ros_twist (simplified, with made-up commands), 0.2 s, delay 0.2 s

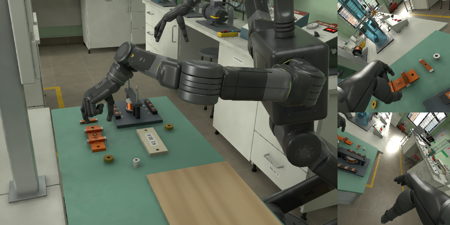R 415 -286 219, 0 0 -100, 100 0 0, 96, tips 15 -12 123, 21 106 124, 4 106 125, -13 107 122, -28 104 102. L 645 139 65, 1 0 -100, -95 -32 -1, 33, tips 15 -14 125, 15 -80 125, 7 -43 74, -10 -40 66, -22 -39 59. Base. Camera 436 1139 556, -1 -91 -42, -100 0 2

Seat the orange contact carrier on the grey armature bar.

right_twist: {linear: {x: -0.001, y: -0.002, z: 0.000}, angular: {x: 0.00, y: 0.00, z: 0.00}}
right_gripper: {position: 0.096}
right_thumb: {thumb_x: 0.000, thumb_y: 0.000, thumb_z: 0.000}
right_index: {index_x: 0.000, index_y: 0.000, index_z: 0.000}
right_middle: {middle_x: 0.000, middle_y: 0.000, middle_z: 0.000}
right_ring: {ring_x: 0.000, ring_y: 0.000, ring_z: 0.000}
right_little: {little_x: 0.000, little_y: 0.000, little_z: 0.000}
left_twist: {linear: {x: 0.007, y: 0.007, z: -0.005}, angular: {x: 0.00, y: 0.00, z: 0.00}}
left_gripper: {position: 0.033}
left_thumb: {thumb_x: 0.000, thumb_y: 0.000, thumb_z: 0.000}
left_index: {index_x: 0.000, index_y: 0.000, index_z: 0.000}
left_middle: {middle_x: 0.000, middle_y: 0.000, middle_z: 0.000}
left_ring: {ring_x: 0.000, ring_y: 0.000, ring_z: 0.000}
left_little: {little_x: 0.000, little_y: 0.000, little_z: 0.000}
cmd_vel: {linear: {x: 0.000, y: 0.000}, angular: {z: 0.00}}
